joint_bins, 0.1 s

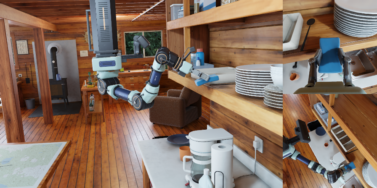R joints 60 76 76 43 -100 -21, 463 -490 1557, 86 -15 -49, -17 -99 0, 48. Torso joints 591. Base. Camera -36 -1784 1751, 13 97 -19, 99 -15 -5

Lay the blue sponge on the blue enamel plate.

130 119 147 136 122 133 127 128 128 128 128
